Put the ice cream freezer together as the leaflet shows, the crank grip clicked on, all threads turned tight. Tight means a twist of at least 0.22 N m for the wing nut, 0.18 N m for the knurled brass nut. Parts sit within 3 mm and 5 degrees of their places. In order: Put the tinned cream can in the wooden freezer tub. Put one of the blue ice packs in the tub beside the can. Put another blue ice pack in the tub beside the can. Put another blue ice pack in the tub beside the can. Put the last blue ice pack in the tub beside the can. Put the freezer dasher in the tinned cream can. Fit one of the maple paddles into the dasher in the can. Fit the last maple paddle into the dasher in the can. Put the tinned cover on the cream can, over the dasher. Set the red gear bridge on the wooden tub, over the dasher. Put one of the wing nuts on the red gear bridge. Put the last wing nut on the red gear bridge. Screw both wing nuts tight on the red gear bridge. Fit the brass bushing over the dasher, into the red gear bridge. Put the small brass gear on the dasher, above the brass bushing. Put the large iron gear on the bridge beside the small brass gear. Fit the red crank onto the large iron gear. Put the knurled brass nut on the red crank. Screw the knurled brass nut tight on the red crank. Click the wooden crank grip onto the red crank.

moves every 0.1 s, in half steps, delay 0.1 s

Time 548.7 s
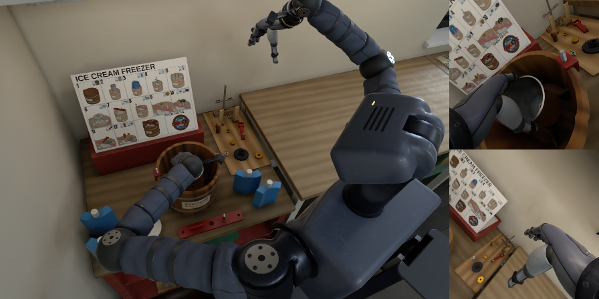C551 R541629462500600500439500579096t515488623i521606624m504606625r487607622l472604602e625622441 L482725404501600501535501406096t515504624i521385617m503387624r487393621l471395602e453664310

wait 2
L500502500t499473501i498521507m502516503r502504501
Lt501500500i500500501m500500501r500500501
L500502500500500500500t500501500i500499499m500499499r500498499l500498499
Lt499502500i500499499m500498498r500498498l500497498
Lt499503500i500499498m500497497r500497497l500496497
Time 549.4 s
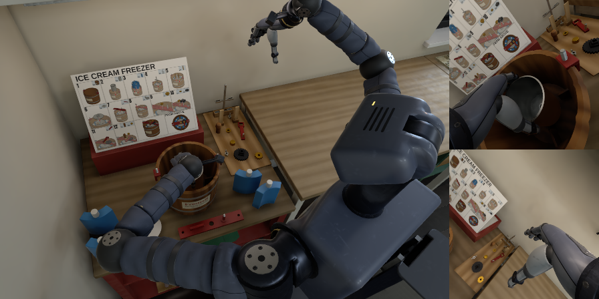C551 R541629462500600500439500579096t515488623i521606624m504606625r487607622l472604602e625623441 L482726404501600501535501406096t516509623i521381615m503385623r487391621l471394601e453664310

Lt500507499i500493494m500494495r500493495l500493495
Lt500516493i500489491l500495496
Lt500515492i500491494m501500499r501496498l500495496
Lt500509494i500498499m501503501
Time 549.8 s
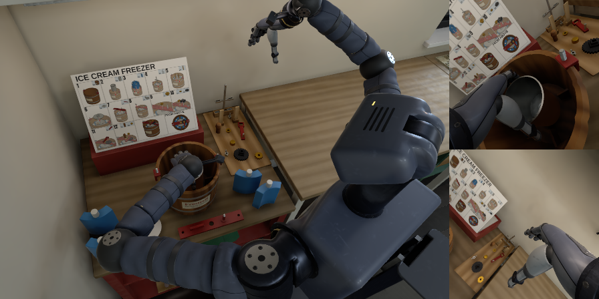C551 R541629462500600500439500579096t515488623i521606624m504606625r487607622l472604602e625623441 L483726404501600501535501406096t516520620i521373609m503380618r487384616l472388597e453664310

Lt500500499i500504504
Lt502497501i500506505m500502500
Li500507505m500501500
Lt501498501i500507505
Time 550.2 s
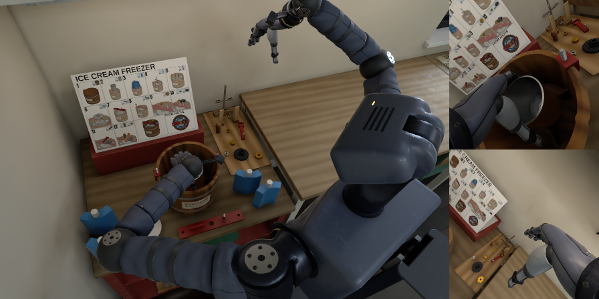C551 R541629462500600500439500579096t515488623i521606624m504606625r487607622l472604602e625622441 L482726404501600501535501406096t516523617i521376612m504384620r488384616l472387596e453664310

Li500507505
Li500506504
Li500505504
Li500505503
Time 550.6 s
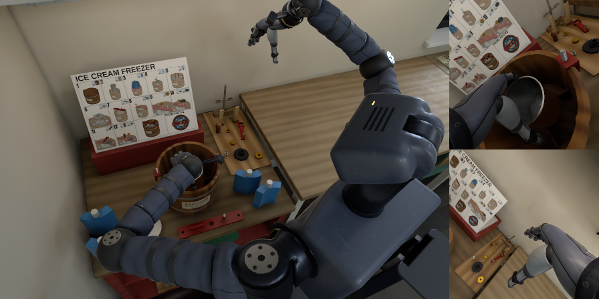C551 R541629462500600500439500579096t515488623i521606624m504606625r487607622l472604602e625622441 L482726405501600501535501406096t517522618i521382616m504384620r488384616l472387596e453664310

Lt499500500i500504503
Lt498500500i500504502
hold
hold
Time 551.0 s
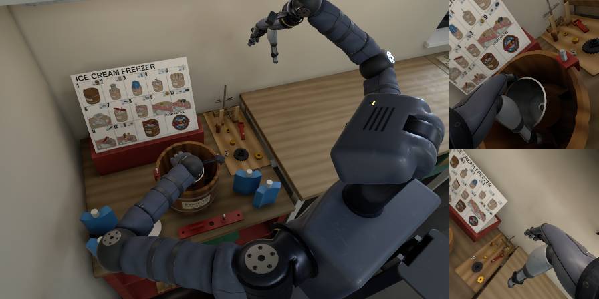C551 R541629462500600500439500579096t515488623i521606624m504606625r487607622l472604602e625622441 L482726404501600501535501406096t515521618i521385619m504384620r488384616l472387596e453664310

hold
L499490498
L499474498i500501500
L500456500i499500500
L503444501
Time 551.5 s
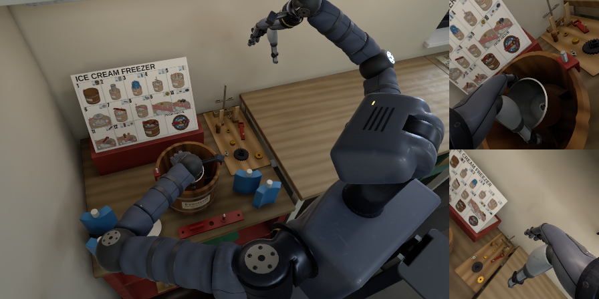C551 R541629462500600500439500579096t515488623i521606624m504606625r487607622l472604602e625622441 L482722404501600501535501406096t515521618i521387619m504384620r488384616l472387596e452662309

L500446500i500499500
L500454500
L500470500i500499499
L500486500i500499499
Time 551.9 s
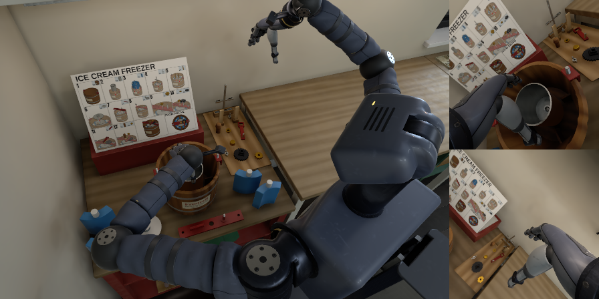C551 R541629462500600500439500579096t515488623i521606624m504606625r487607622l472604602e625622441 L482713404501600501535501406096t515521618i521386619m504384620r488384616l472387596e451659309

hold
hold
L500500500
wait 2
L500502500
hold
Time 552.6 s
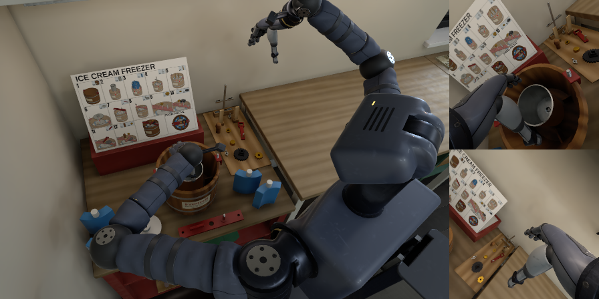C551 R541629462500600500439500579096t515488623i521606624m504606625r487607622l472604602e625622441 L482711404501600501535501406096t515521618i521385618m504384620r488384616l472387596e451658309

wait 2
Li500501501
Lt500498501i501503502m500502501r500508502l500502501
Lt500495503i502506504m501505503r500541501l500518509
Lt500492505i503508505m502508505r501566479l505556505
Lt500492504i502507504m502508504r502563456l507570477
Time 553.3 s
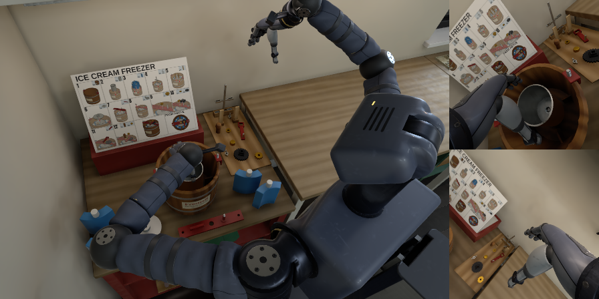C551 R541629462500600500439500579096t515488623i521606624m504606625r487607622l472604602e625622441 L482711404501600501535501406096t515520619i522387620m504386621r488398619l472392599e451658309

Lr501534455l506551455
Lr501510474l502519463
Lr501501488l500501482
Ll501500498
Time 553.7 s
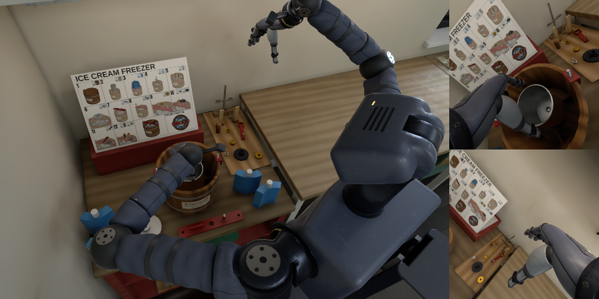C551 R541629462500600500439500579096t515488623i521606624m504606625r487607622l472604602e625622441 L482711404501600501535501406096t515512623i524394624m506393625r489460573l478462565e451658309

Lr500500496l501500498
Lr500500498l501500498
hold
hold
L483492482500488500500t500489502i500506501m500507501
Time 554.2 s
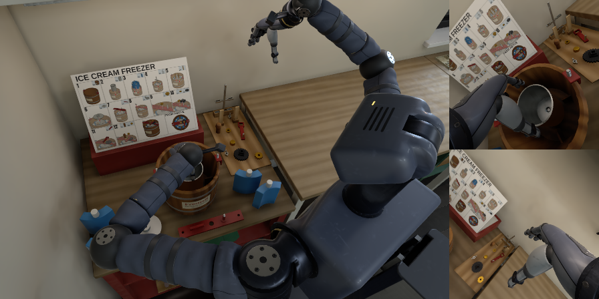C551 R541629462500600500439500579096t515488623i521606624m504606625r487607622l472604602e625622441 L482711404501600501535501406096t515512623i524394624m506394625r490460566l479461560e451658309

L464484463499476503500t500482502i500512501m500513501e490482470
L451480449499468503500i500513500m500513500
L447478442499466503500t500489500i500511500m500511500
L444478441497464503500t500489500i500512500m500512500
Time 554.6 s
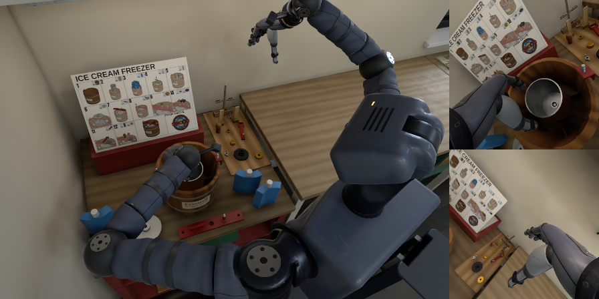C551 R541630463500600500439500579096t515488623i521606624m504606625r487607622l472604602e625623441 L476708398500600501549501413076t515497625i524406625m506405625r490460566l479461560e450656304

L442484441497462505500t500487500i500513500m500512500
L442488441497462505500t500488500i500512500m500512500
L441494438497464503500t500490500i500512500m500512500
L438498436494464502500t501496499i500503500m500503499l500500499e499488454
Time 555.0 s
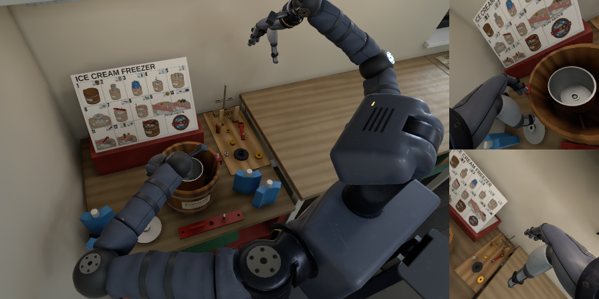C551 R541629462500600500439500579096t515488623i521606624m504606625r487607622l472604602e625623441 L463705385497600499571502429048t515483625i524421625m506419625r490460566l479461560e449654293

L438502434494462502500t502477494i499512498m500512497r500500498l500500498e500484456
L441504438497464503500t500497499i500503499m500502499r500500499l500500499
L445506443497466503500t502479494i499513497m500512497r500500498l500499499
L445506445494464502500t499510503i501497501m500499502r500500501l500500501
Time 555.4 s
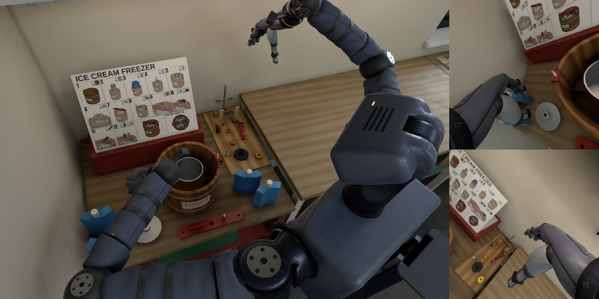C551 R541629462500600500439500579096t515488623i521606624m504606625r487607622l472604602e625623441 L450705371496600495587501451020t516467622i523432624m506430624r490460565l479461559e449651283

L445508443494462502500
L445512443496462501500t499514503
L442512441496464501500
L442512439494464502500
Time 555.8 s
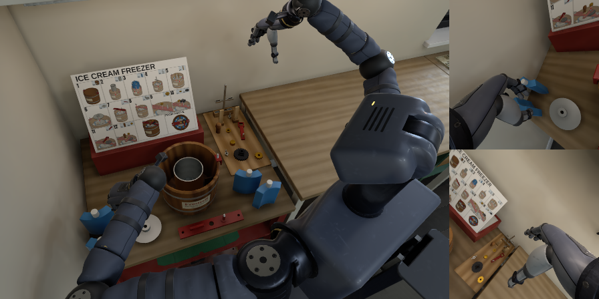C551 R541629462500600500439500579096t515488623i521606624m504606625r487607622l472604602e625623441 L438707359497600492597501477030t515475624i524430625m506430625r490460566l479461560e450651277

L442510439496464501500
L440510440496462501500e504490480
L442514441496464501500
L456520456496472501500
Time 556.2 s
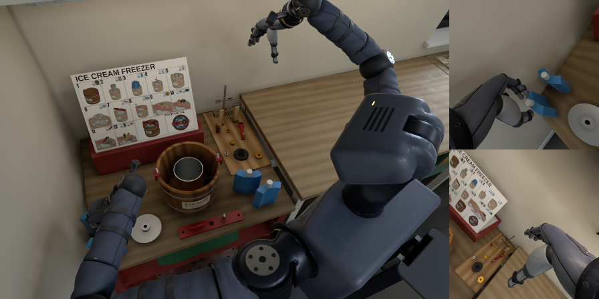C551 R541629462500600500439500579096t515488623i521606624m504606625r487607622l472604602e625623441 L425709345499599488600501504032t515477624i524429625m506430625r490460566l479461560e451650272

L473526471496482501500
L489518487
L497506497
L500500500500500500500
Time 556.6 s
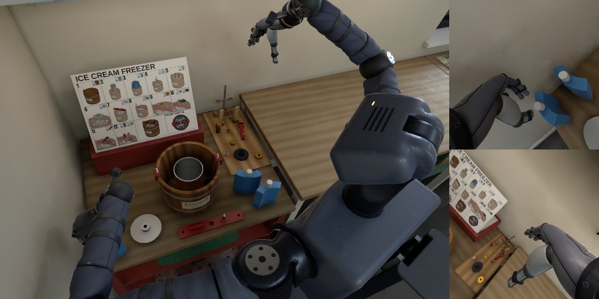C551 R541629462500600500439500579096t515488623i521606624m504606625r487607622l472604602e625623441 L418714338501599486598502519032t515477624i524429625m506430625r490460566l479461560e451651270

hold
L501502502
L503516501
L504532501
L503538501
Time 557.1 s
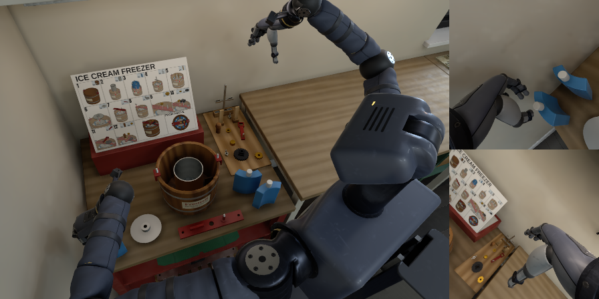C551 R541629462500600500439500579096t515488623i521606624m504606625r487607622l472604602e625622441 L419715338501599486598502519032t515477624i524429625m506430625r490460566l479461560e451651271

L503538501
L502534499
L502530499
L500518500
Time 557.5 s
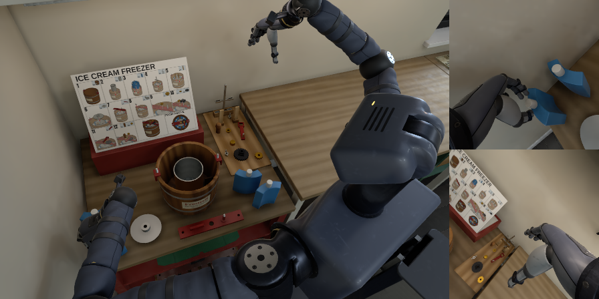C551 R541629462500600500439500579096t515488623i521606624m504606625r487607622l472604602e625622441 L419723339501599486598502519032t515477624i524429625m506430625r490460566l479461560e451654272

hold
hold
Lt500496500i500504500m500505500
Lt500495500
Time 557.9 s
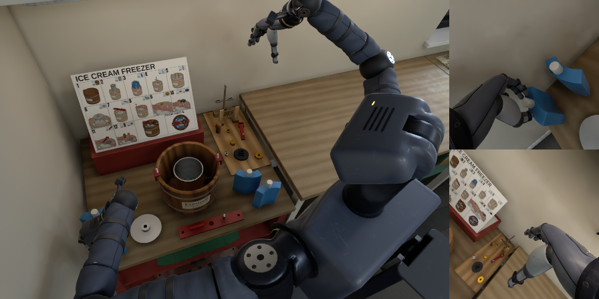C551 R541629462500600500439500579096t515488623i521606624m504606625r487607622l472604602e625622441 L419726339501599486598502519032t515477624i524429625m506430626r490460566l479461560e451655273

L500500500t500495500i500505500m500506500
Lt500496500i500505500m500506500
Lt500496500i500505500m500506500
Li500505500m500506500
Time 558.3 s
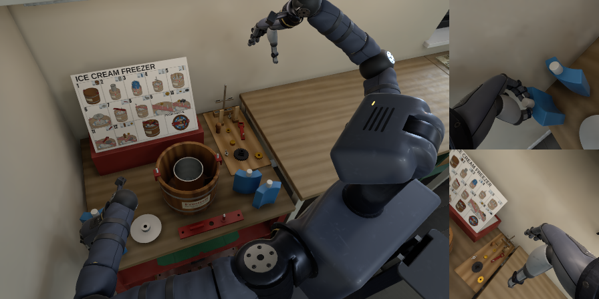C551 R541629462500600500439500579096t515488623i521606624m504606625r487607622l472604602e625622441 L419726339501599486598502519019t515471624i524436625m506437626r490460566l479461560e451655273

Lt500496500i500505500m500501499
Lt500498499i499501499m500502498
Lt500491498i499503499m500505498r500500498l500499498
Lt501490497i499504498m500506498r500500497l501500497
Ll501499497
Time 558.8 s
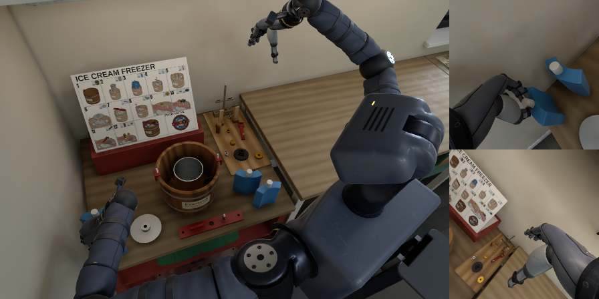C551 R541629462500600500439500579096t515488623i521606624m504606625r487607622l472604602e625623441 L419726339501599486598502519015t515469624i524438625m506439625r490460564l478461558e451655273

Lt501490497i499506498m500507497r500500497l501499497
Lm500507498r500500497
Ll500500498
Lm499506498r500500497l500500498
hold
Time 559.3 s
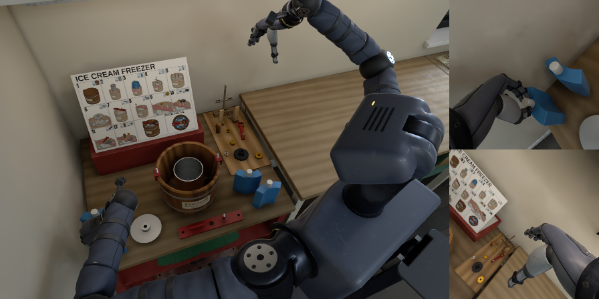C551 R541629462500600500439500579096t515488623i521606624m504606625r487607622l472604602e625622441 L419726339501599486598502519014t516469624i524438625m507440626r490460561l479460555e451655273

Lt500489497r500499497l500499498
hold
hold
Lr500499499l500499498
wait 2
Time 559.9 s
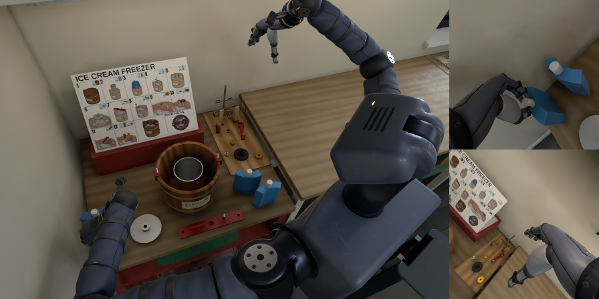C551 R541629462500600500439500579096t515488623i521606624m504606625r487607622l472604602e625622441 L419726339501599486598502519014t516469624i524438625m506440626r490459557l478459551e451655273

L502480499t499489497r499499499
L505458503500502500500
L518436517501510502500r500499499
L534422533501516502500t500487496i499507498m500507497
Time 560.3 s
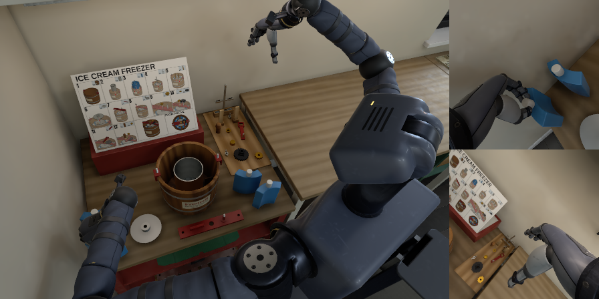C551 R541629462500600500439500579096t515488623i521606624m504606625r487607622l472604602e625623441 L420720339501599486598502518014t515469624i524438625m506440626r490458556l478458551e451654272

L546414542500520500500t501485495e494474513
L549414545500522500500m500508496
L549414545500522500500
L549414545499522498500i498507498
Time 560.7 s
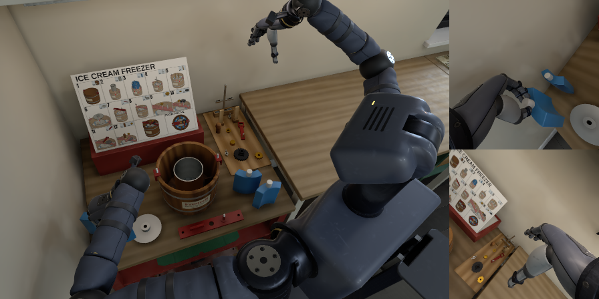C551 R541629463500600500439500579096t515488623i521606624m504606625r487607622l472604602e625622441 L431701349497599486600503500014t515468624i524439625m506440625r490457556l478458551e450649275

L549412545499522498500
L551414546500522500500
L555420549500524500500
L560428554500524500500e493474553
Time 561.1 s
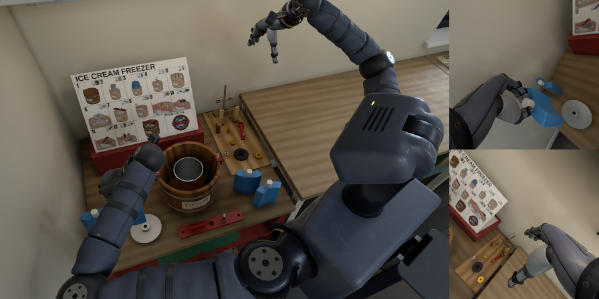C551 R541629462500600500439500579096t515488623i521606624m504606625r487607622l472604602e625622441 L440685358496599487599502486014t515468624i524438625m506440625r490457556l478458551e449646281

Re500500500 L567442560500524500500e496466563
L572458564500524500500e499450566
L576474569500524500500e505440572
L579484572500524500500e510438575
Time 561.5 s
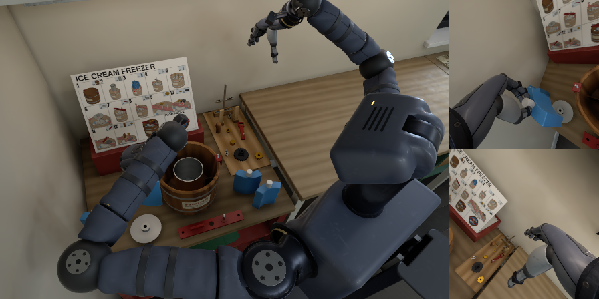C551 R541629462500600500439500579096t515488623i521606624m504606625r487607622l472604602e625623441 L457674373493599488594503466014t515468624i524438625m506440625r490457556l478458551e448635298

L579492572501522497500e515450577
L576498567501520497500e516470573
L557508550500516500500e513492559
L536514532500512500500e508506537
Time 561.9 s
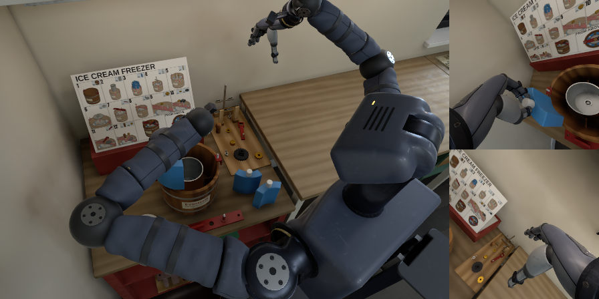C551 R541630463500600500439500579096t515488623i521606624m504606625r487607622l472604602e625622441 L471673386492599489588502453014t515468624i524438625m506440625r490457556l478458551e451628310

L515512514e503504514
hold
hold
hold
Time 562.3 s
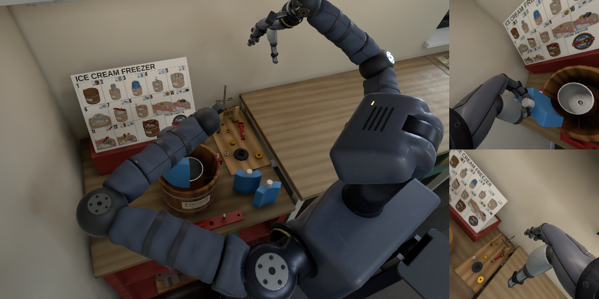C551 R541629462500600500439500579096t515488623i521606624m504606625r487607622l472604602e625623441 L474676389491599489586502450014t515468624i524438625m506440625r490457556l478458551e452628316

hold
hold
L502512499504500499500
L502526499506502498500
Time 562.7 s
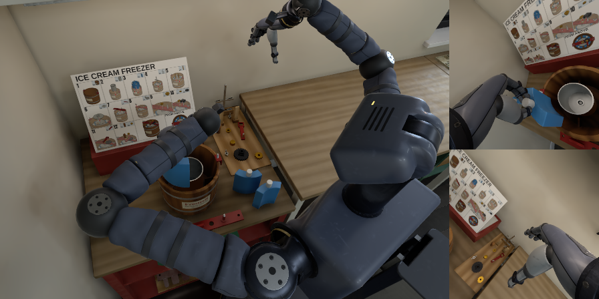C551 R541629463500600500439500579096t515488623i521606624m504606625r487607622l472604602e625622441 L474676389491599489586502450014t515468624i524438625m506440625r490457556l478458551e452628315

L502534499506502498500
L500534500506502498500
L500546500
L502558499502500499500
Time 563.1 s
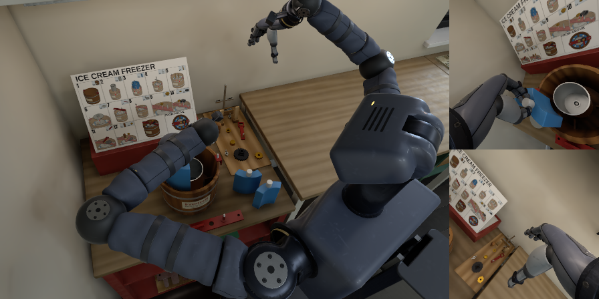C551 R541629462500600500439500579096t515488623i521606624m504606625r487607622l472604602e625623441 L474686389493600494586503449014t515468624i524438625m506440625r490457556l478458551e451634314

L503570501e500532506
L501576502e500534506
L501580502e503538508
L503580503e503540509
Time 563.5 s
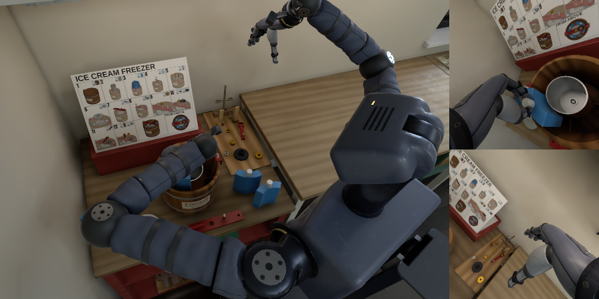C551 R541630463500600500439500579096t515488623i521606624m504606625r487607622l472604602e625623441 L474702389493600494586503449014t515468624i524438625m506440625r490457556l478458551e451642315

L503578503e506540513
L503572503e506534511
L503556501
L500534500
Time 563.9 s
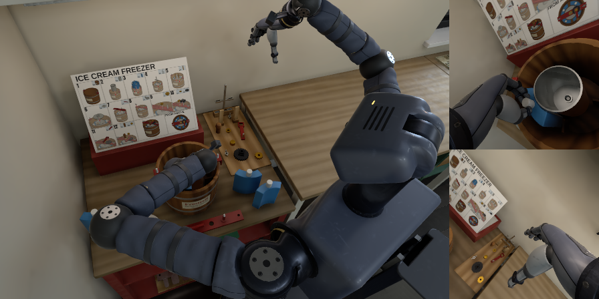C551 R541630462500600500439500579096t515488623i521606624m504606625r487607622l472604602e625622441 L475717390493600494586502449014t515468624i524438625m506440625r490457556l478458551e452649317

L500520500
L501518497m500507497
hold
hold
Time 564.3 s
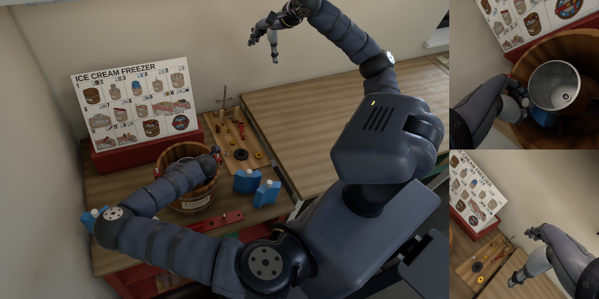C551 R541629462500600500439500579096t515488623i521606624m504606625r487607622l472604602e625622441 L475722390493600494586503449014t515469624i524439625m506441625r490457556l478458551e452652317

hold
L500502500
L500504500t501489497i499505498m500505498
Lt500496499i500502499m500502499
Lt500501500i500499500m500499500
Lt500502500i500498500m500498500
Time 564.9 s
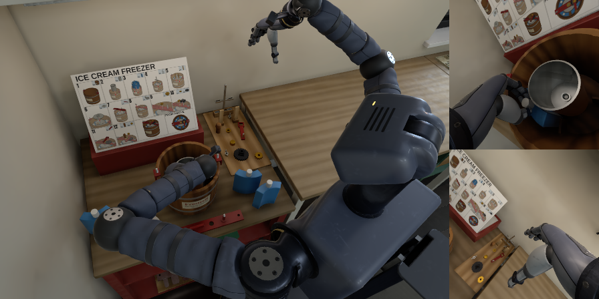C551 R541629462500600500439500579096t515488623i521606624m504606625r487607622l472604602e625622441 L475722390493600494586503449014t515469624i524439625m506440625r490457556l478458551e452652317

Lt500503500i500496500m500497500
Lt500504500i500495500m500496500
Lt500506500i500494501m500490500r500500503l500502504
Lt500504500i500495500m500492500r500501504l500501503
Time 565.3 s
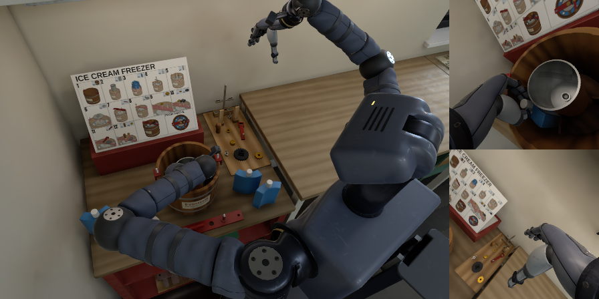C551 R541630462500600500439500579096t515488623i521606624m504606625r487607622l472604602e625623441 L474722390493600494586503449022t515473624i524435625m506437625r490457556l478458551e452652317

Li500497500m500495500r500502507l501502506
Lr500501504l501501503
Lr499500504l500500502
Lr500500502l500500502
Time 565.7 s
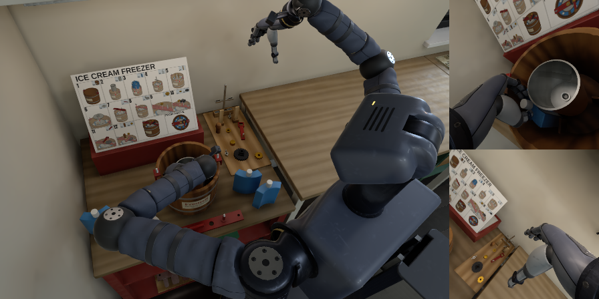C551 R541629462500600500439500579096t515488623i521606624m504606625r487607622l472604602e625622441 L475722390493600494586503449032t514477624i524430625m506429625r490459562l479461556e452652318

Lr500500502l500501502
Lr500500502l501501503
L500498500r500500502
L500488500r500501501
L500478500
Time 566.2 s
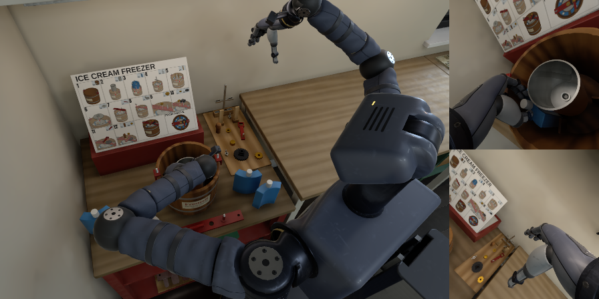C551 R541629462500600500439500579096t515488623i521606624m504606625r487607622l472604602e625622441 L475722390493600494586503449032t514477624i524430625m506429625r490459566l479461559e452652317

L500474500
L500476500
L500486500
hold
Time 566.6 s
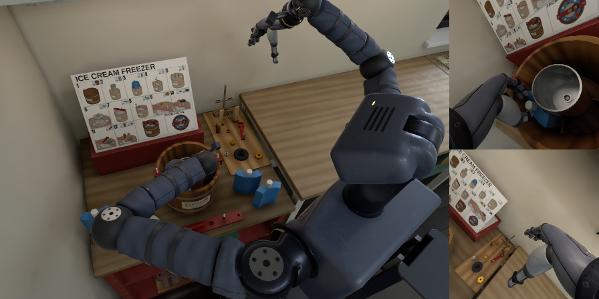C551 R541629462500600500439500579096t515488623i521606624m504606625r487607622l472604602e625622441 L475717390493600494586503449032t514477624i524430625m506429625r490460566l479461560e452650317

hold
L495476497500498500500i500499500e496482495
L485452492500494500500e494468489
L453448480498482501500
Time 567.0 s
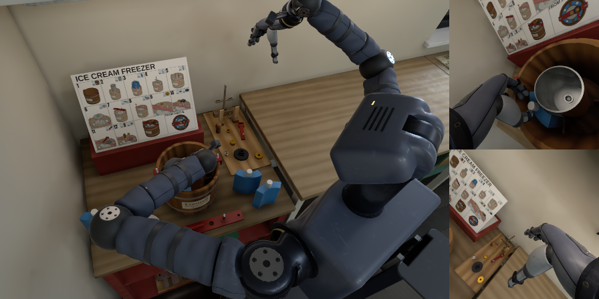C551 R541630463500600500439500579096t515488623i521606624m504606625r487607622l472604602e625623441 L473712390493600494587503451032t514477624i524429625m506429625r490460566l479461560e451647316

L421460467498468501500
L402472461498462501500
L399480458498462501500e492488456
L399490458498464501500e493486460
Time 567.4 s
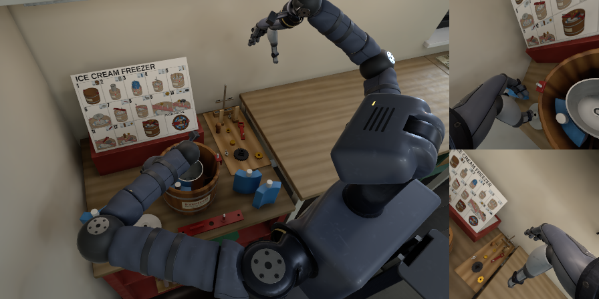C551 R541629462500600500439500579096t515488623i521606624m504606625r487607622l472604602e625623441 L457705383495599491596503471032t514477624i524429625m506429625r490460566l479461560e449644309

L399498458498464501500
L404506460496466501500
L409510463496466499500
L409514463498464501500
